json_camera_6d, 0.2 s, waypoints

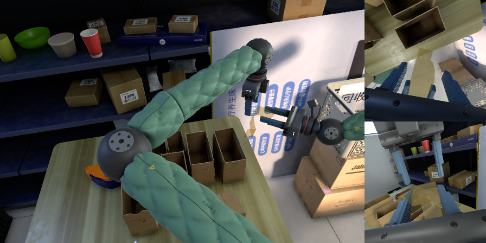R 298 -26 918, -87 -28 41, 49 -63 60, 48. L 248 -57 924, 9 72 69, 49 -64 60, 69. Camera 979, -9 -72 -69
{"right": {"position": [0.298, -0.026, 0.918], "rotation": [-0.086, -0.721, -0.688, 0.487, -0.632, 0.602], "gripper": 0.048}, "left": {"position": [0.248, -0.057, 0.924], "rotation": [-0.868, -0.280, 0.410, 0.487, -0.638, 0.597], "gripper": 0.069}}

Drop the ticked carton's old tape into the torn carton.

{"right": {"position": [0.298, -0.026, 0.918], "rotation": [-0.085, -0.721, -0.688, 0.487, -0.633, 0.602], "gripper": 0.038}, "left": {"position": [0.260, -0.036, 0.938], "rotation": [-0.866, -0.282, 0.413, 0.491, -0.637, 0.594], "gripper": 0.069}}
